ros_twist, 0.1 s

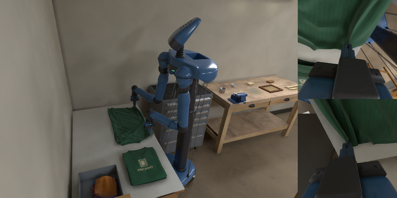R 319 -503 45, 1 0 -100, 100 -1 1, 4. L 281 33 48, -1 0 -100, -98 -22 1, 3. Base. Camera 685 1443 1206, -24 -85 -48, -97 25 3

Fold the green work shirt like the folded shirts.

right_twist: {linear: {x: -0.003, y: -0.003, z: 0.005}, angular: {x: 0.00, y: 0.00, z: 0.00}}
right_gripper: {position: 0.004}
left_twist: {linear: {x: 0.004, y: 0.001, z: 0.007}, angular: {x: 0.00, y: 0.00, z: 0.00}}
left_gripper: {position: 0.004}
cmd_vel: {linear: {x: 0.000, y: 0.000}, angular: {z: 0.00}}
